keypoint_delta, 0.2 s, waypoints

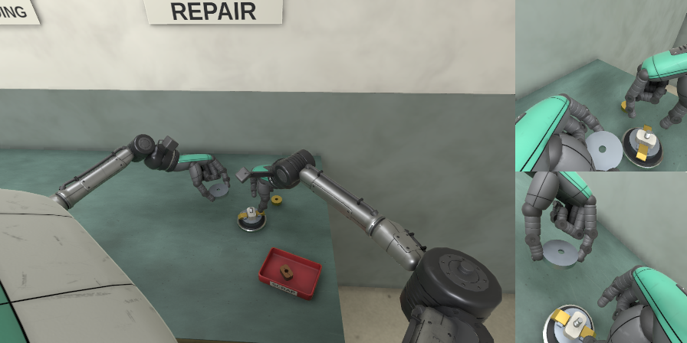R -13 615 585, -17 98 -3, -30 -2 95, 24, tips 15 19 124, 15 74 125, 7 43 69, -10 41 61, -22 40 54. L -113 600 612, 51 78 -37, -59 0 -81, 29, tips 15 -16 124, 15 -75 125, 6 -45 62, -10 -43 56, -22 -42 51. Base. Camera 687, -1 66 75, 100 2 0

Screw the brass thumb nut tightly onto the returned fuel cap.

R508497516520503497503502500t500500500i500501500m500500503r500501502l501499504 L500500500509501513491501489t501483498i503517496m500500500r500500500l500500500 B500500500
